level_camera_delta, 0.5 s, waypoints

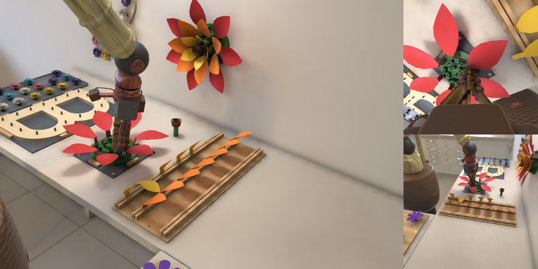R -193 594 919, -17 98 14, 26 18 -95, 0. Base. Camera 647, 3 51 86, 100 -6 0

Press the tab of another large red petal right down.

R500508500500500500501 B500500500
